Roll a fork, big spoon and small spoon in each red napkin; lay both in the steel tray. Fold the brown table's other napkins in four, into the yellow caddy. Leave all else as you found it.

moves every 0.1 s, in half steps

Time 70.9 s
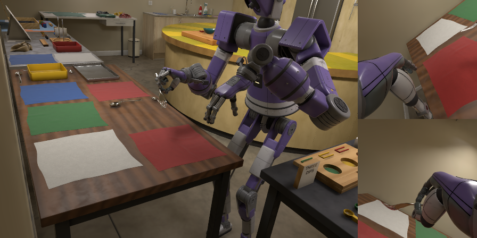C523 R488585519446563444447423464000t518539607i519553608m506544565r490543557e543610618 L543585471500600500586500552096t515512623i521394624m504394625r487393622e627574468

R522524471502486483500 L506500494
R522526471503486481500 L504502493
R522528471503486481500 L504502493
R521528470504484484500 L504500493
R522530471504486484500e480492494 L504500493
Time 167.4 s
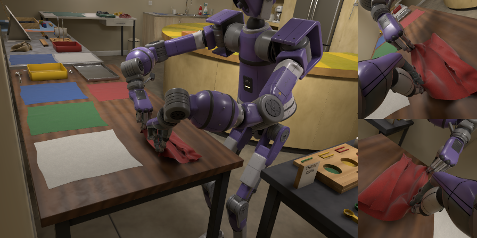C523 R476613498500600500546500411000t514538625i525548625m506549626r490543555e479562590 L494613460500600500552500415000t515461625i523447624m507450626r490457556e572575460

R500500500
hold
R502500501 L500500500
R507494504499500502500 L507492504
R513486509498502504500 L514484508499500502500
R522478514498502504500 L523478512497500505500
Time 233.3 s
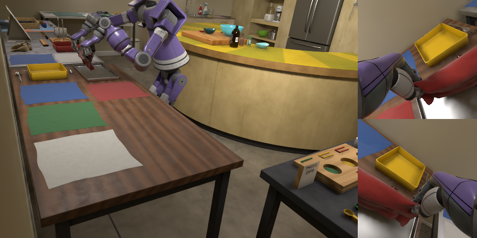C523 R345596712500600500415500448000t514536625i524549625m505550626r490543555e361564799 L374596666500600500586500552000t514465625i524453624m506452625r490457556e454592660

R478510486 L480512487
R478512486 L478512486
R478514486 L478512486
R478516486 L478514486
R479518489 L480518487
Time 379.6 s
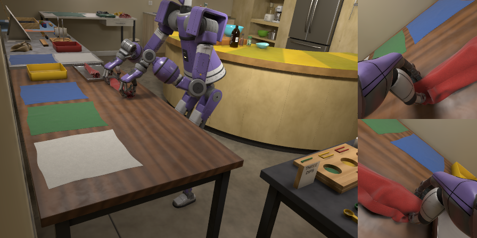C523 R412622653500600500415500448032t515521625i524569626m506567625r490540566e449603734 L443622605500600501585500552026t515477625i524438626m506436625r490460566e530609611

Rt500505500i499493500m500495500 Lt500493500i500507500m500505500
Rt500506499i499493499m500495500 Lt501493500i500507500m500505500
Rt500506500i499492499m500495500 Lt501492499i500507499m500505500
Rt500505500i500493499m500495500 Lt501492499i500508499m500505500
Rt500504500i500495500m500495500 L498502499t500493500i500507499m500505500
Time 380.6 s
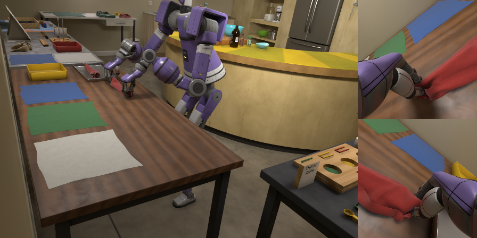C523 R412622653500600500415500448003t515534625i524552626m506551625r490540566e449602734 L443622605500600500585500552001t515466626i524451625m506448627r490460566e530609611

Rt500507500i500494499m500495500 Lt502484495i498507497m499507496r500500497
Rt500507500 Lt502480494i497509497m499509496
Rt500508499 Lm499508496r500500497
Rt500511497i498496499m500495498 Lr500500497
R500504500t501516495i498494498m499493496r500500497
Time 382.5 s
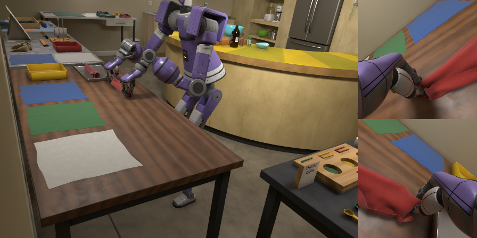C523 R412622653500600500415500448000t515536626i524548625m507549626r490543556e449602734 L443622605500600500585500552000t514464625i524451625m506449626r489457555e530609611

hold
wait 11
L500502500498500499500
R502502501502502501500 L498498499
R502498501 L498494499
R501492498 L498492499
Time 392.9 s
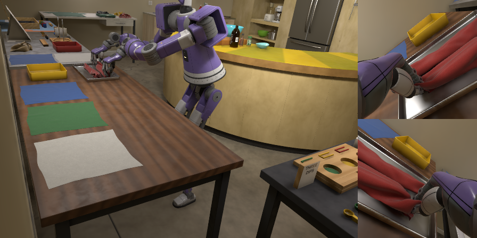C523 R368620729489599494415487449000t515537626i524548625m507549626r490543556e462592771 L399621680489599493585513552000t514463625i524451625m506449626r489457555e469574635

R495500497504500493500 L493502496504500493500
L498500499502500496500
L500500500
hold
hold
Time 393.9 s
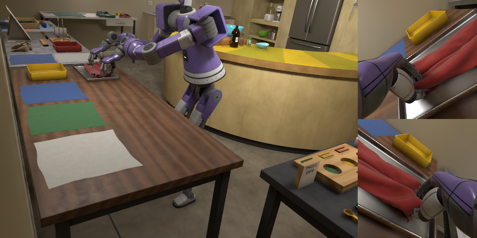C523 R368620728491599495415489448026t515526624i525566626m507568625r490541564e460591771 L398621680491599494585510552026t515474624i524433626m506433625r490459563e469574635

Ri499510499 Lt500508500i499491499m500491500
Rt500497500i499504499
hold
hold
hold
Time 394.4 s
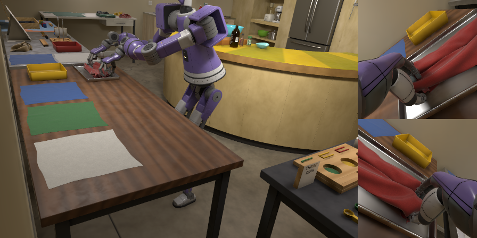C523 R368620728491599495415489448037t515521624i523573625m507572625r490540566e460591771 L398621680491599494585510552036t515479624i524427625m506428625r490460566e469574635

hold
hold
hold
hold
hold
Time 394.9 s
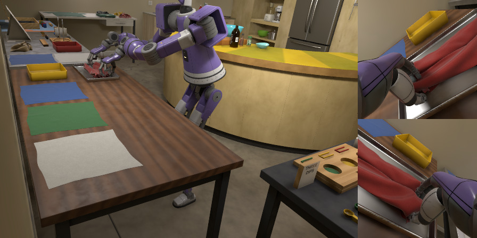C523 R368620728491599495415489448037t515521624i523573625m507572625r490540566e460591771 L398621680491599494585510552036t515479624i524427625m506428625r490460566e469574635

hold
hold
hold
hold
hold
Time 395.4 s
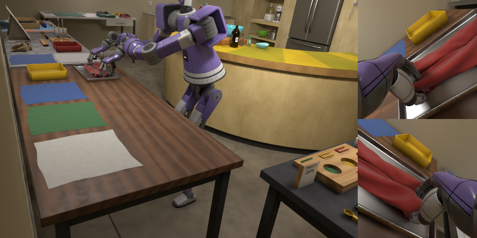C523 R368620728491599495415489448037t515521624i523573625m507572625r490540566e460591771 L398621680491599494585510552036t515479624i524427625m506428625r490460566e469574635

hold
hold
hold
hold
hold
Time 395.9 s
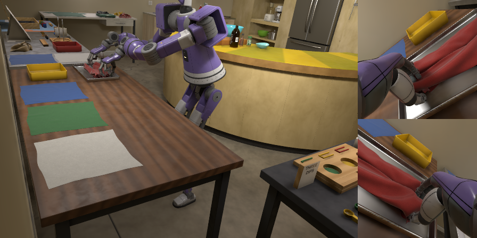C523 R368620728491599495415489448037t515521624i523573625m507572625r490540566e460591771 L398621680491599494585510552036t515479624i524427625m506428625r490460566e469574635

R499490502501500498500 L501490498501500498500
R496478503 L501478498
R495466504502500496500 L500468496502500496500e488476489
R498462504503500495500 L503462495503500495500e483462484
R497458501505500496500 L502458492503500495500e483456482
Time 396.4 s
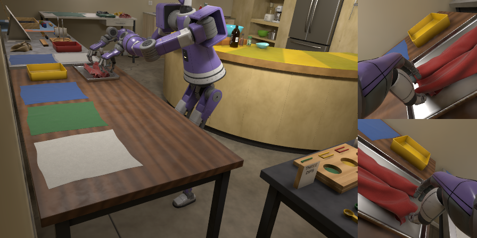C523 R368613729494600497415493448037t515521624i523573625m507572625r490540566e456588772 L399613679494600496585507552036t515479624i524427625m506428625r490460566e467569632

R497460496503500495500 L502460492503500495500e483458482
R499460493503500495500 L501460489503500495500e485458481
R499458490503500495500 L501458489503500495500e486454479
R498458487502500496500 L501458485503500495500e489452478
R500464484503500495500 L501464482503500495500e491458479
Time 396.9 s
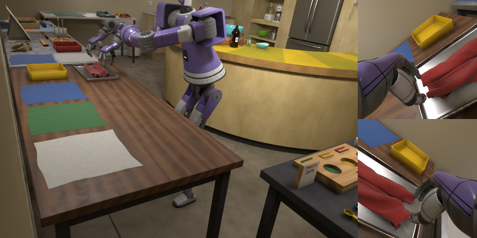C523 R367602727498600499415498448037t515521624i523573625m507572625r490540566e450582773 L399602676499600498585502552036t515479624i524427625m506428625r490460566e463558627

R499470486 L499468486502500496500e495468484
R500482491 L500482491502500496500
R500490496501500498500 L500490496
hold
hold
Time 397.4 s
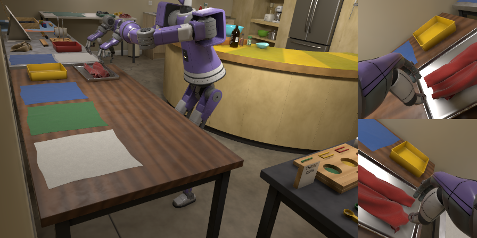C523 R367598725500600501414500448037t515521624i523573625m507572625r490540566e446579773 L400599674500600500585500552036t515479624i524427625m506428625r490460566e463553624

hold
R502494476 L501494480e502484479
R502486449 L504486454e506470455
R502480424 L504478429e512472436
R505478410 L506478417e520484429
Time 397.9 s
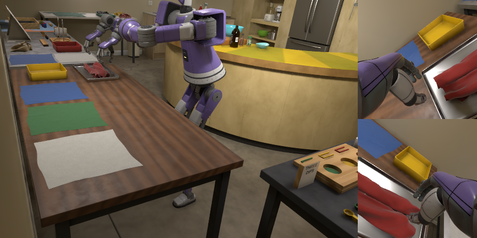C523 R368595713500600501414501448037t515521624i523573625m507572625r490540566e442579769 L400596663500600499585500552036t515479624i524427625m506428625r490460566e464549616

R507478406 L508478413e525488427
R506480408 L507478415e531488430
R510486405 L506486412e533492434
R511488404 L507490411e537492436
R510496405 L507494411e539500439
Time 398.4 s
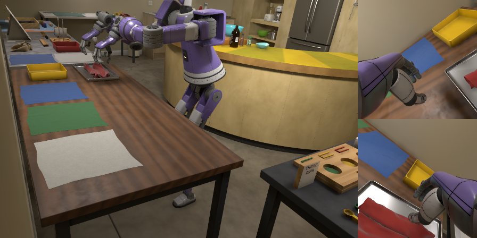C523 R371591687500600501414501448037t515521624i523573625m507572625r490540566e431580752 L402591640500600500585500552036t515479624i524427625m506428625r490460566e473546597

R512500406 L506496412e543510446
R512500406 L507500411e544508449
R514500407 L507502411
R514502406 L507502411
R515500404 L508500409
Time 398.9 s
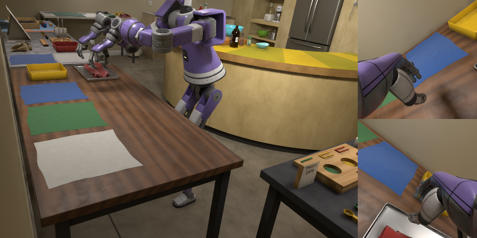C523 R374591662500600501414501448037t515521624i523573625m507572625r490540566e426582732 L404591615501600500585500552036t515479624i524427625m506428625r490460566e484548583

R515502404499502502500 L506502408
R516504407 L505502410e544494465
R518504407 L507502411500502500500e542492468
R518504407 L508502413e540496472
R516504429 L506504433e528500481
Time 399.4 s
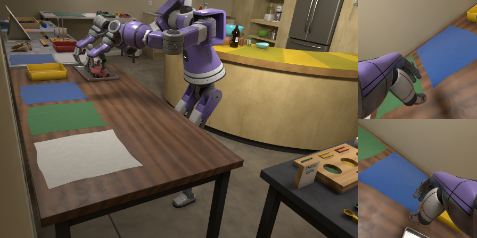C523 R379592637500600501414500449037t515521624i523573625m507572625r490540566e425580711 L406592591501600500586499551036t515479624i524427625m506428625r490460566e496547574

R509504453 L502504454e517500489
R504502480 L500500479
R500500496 L500500496
hold
R500500500
B501500500
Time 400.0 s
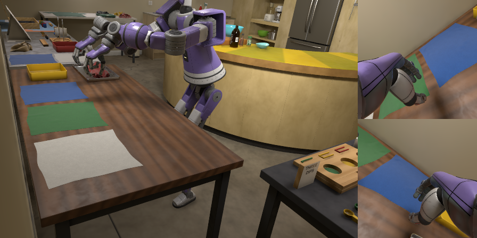C523 R380592632499600501414500449037t515521624i523573625m507572625r490540566e426580706 L407592587501600500586500551036t515479624i524427625m506428625r490460566e499547573

B507497500
B519492501
B533486502
B545481502
B552479502
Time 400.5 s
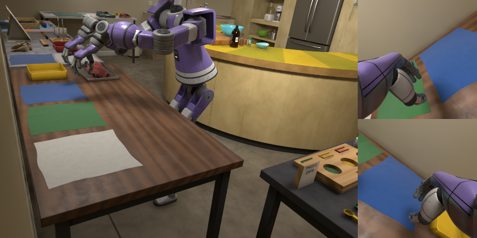C523 R363592630499600501414500449037t515521624i523573625m507572625r490540566e412580704 L391592584500600500586500552036t515479624i524427625m506428625r490460566e486547571

B556478502
B553478503
B547480503
B538484502
B525490501
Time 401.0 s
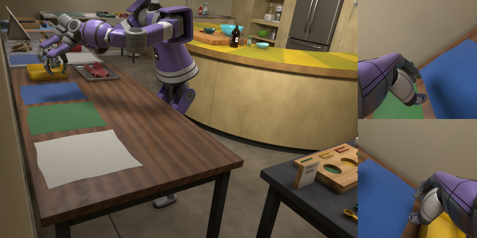C523 R336593624500600501415500448037t515521624i523573625m507572625r490540566e383580699 L363593579501600500585499552036t515479624i524427625m506428625r490460566e458547566

B511496500
hold
hold
hold
hold
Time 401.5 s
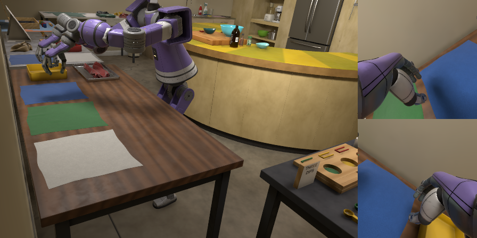C523 R336592624499600500415500448037t515521624i523573625m507572625r490540566e380580698 L363592579500600500585500552036t515479624i524427625m506428625r490460566e455547566

hold
hold
hold
R496516498 L496516498
R492534498 L492534498
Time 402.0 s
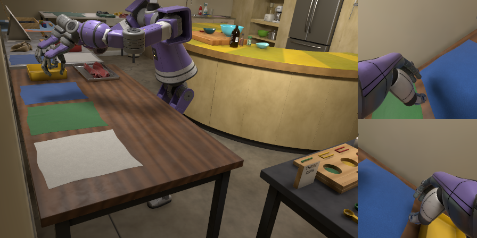C523 R335595624500600501415500448037t515521624i523573625m507572625r490540566e381580698 L362595579501600500585500552036t515479624i524427625m506428625r490460566e455547566

R490548497 L489550499
R490556497 L488556498
R493562496 L490562497
R495562497498500499500 L495562497
R496562500 L496562498501500503500
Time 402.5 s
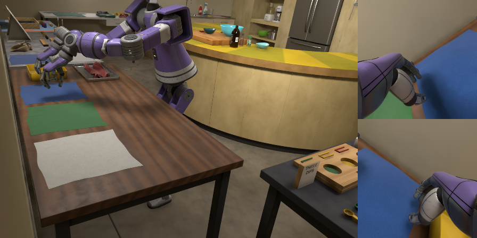C523 R333610623500600500415500448037t515521624i523573625m507572625r490540566e384585700 L360610578501600500585500552036t515479624i524427625m506428625r490460566e453555568

R497562501 L500564500e501524507
R500548500 L500548500
R502530501 L500530500
R500516500 L500516500
R500504500 L500504500
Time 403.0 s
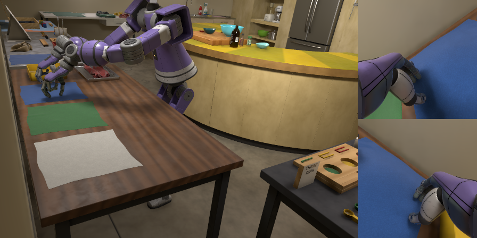C523 R332620623500600500415500448037t515521624i523573625m507572625r490540566e387589701 L360620578500600500585500552036t515479624i524427625m506428625r490460566e453559570

hold
hold
R503504504 L503504504
R505508507 L506508506
R503510506 L507510504
R503508504 L504508502
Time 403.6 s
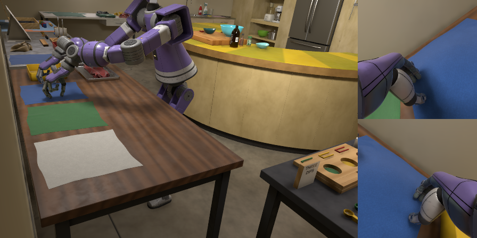C523 R333621624500600500415500448037t515521624i523573625m507572625r490540566e387590702 L361621579500600500585500552036t515479624i524427625m506428625r490460566e454560570

hold
R500502500
hold
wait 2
R500502500 L500504500
R500506500 L500508500
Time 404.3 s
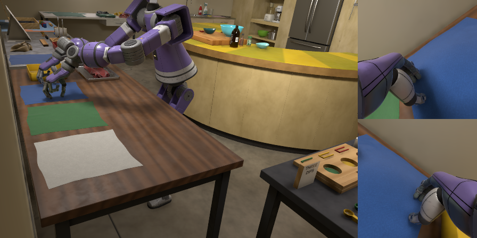C523 R333622624500600500415500448037t515521624i523573625m507572625r490540566e388590703 L361622579500600500585500552036t515479624i524427625m506428625r490460566e454561570

R500508500 L500508500
R500508500 L500508500
R500510500t500501500 L500508500
L500510500i500501500
R500512500 L500512500
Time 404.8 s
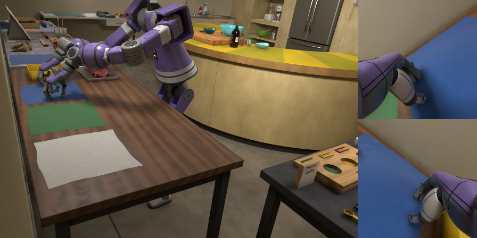C523 R334622624500600500415500448036t514521624i523573625m507572625r490540566e388590703 L361623579499600500585500552036t515479624i523428625m506428625r490460566e454561570

R500510500
Rt501501500 L500510500m500499500
hold
Ri501499501
Rm499500501 Lt501500501
Li501500500
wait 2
Rt500503501i500495500m500497500 Lt501497500i500503500m500502500
Rt500505501i500493500m500494500 L501510498t501494500i499505500m500504500
